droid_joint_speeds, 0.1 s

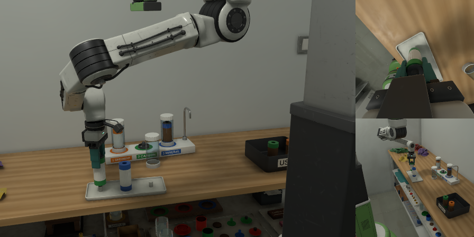R joints -91 79 118 91 -76 -63 -61, 642 298 116, 0 0 -100, 81 -59 0, 40. Torso joints 589. Base. Camera -515 594 613, 85 -45 -28, -47 -88 -2

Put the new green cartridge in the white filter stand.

[0.27, 0.15, -0.17, 0.22, -0.10, -0.19, -0.39, 0.68, -0.022, 0.000, 0.000, 0.00]
